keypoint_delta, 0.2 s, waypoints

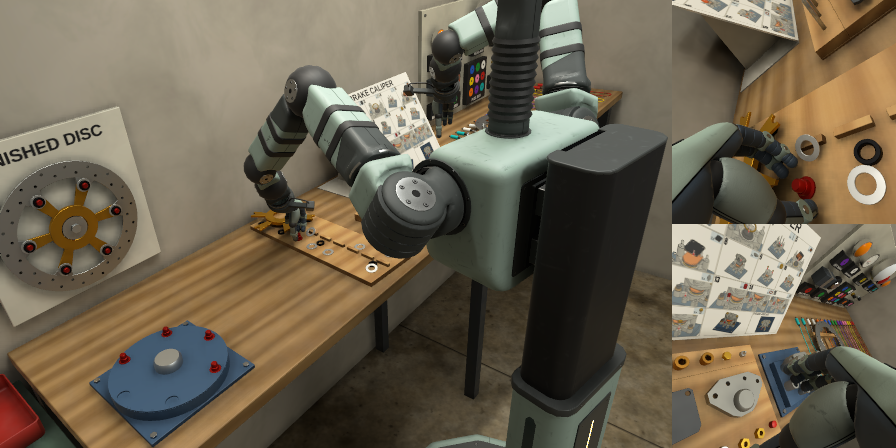R 236 443 1268, 0 100 0, 23 1 97, 81, tips 13 -10 103, 18 89 104, 3 90 105, -11 90 102. L -144 628 1099, 0 100 -1, -20 -1 -98, 31, tips 13 -18 105, 20 -61 105, 6 -61 105, -8 -34 55. Base. Camera 1511, -4 49 87, 100 8 0

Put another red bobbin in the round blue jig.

R500500500500500500500500500 L500503500500500496502500505t500500500i500500500m500500501r500500500 B500500500
